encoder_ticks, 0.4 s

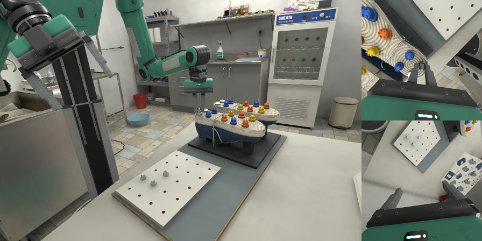R joints 24 5 -36 116 24 -102 60, 517 12 365, 31 36 -88, 15 90 42, 110. L joints -20 14 20 120 20 -104 136, 316 419 173, 0 -1 -100, -57 -82 1, 18. Torso joints 902. Base. Camera 952 9 439, -82 42 -38, 48 88 -7
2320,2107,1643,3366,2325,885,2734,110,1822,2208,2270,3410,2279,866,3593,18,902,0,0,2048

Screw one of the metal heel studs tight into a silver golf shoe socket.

2321,2106,1643,3365,2325,885,2734,110,1799,2276,2229,3410,2332,895,3446,0,901,0,0,2048
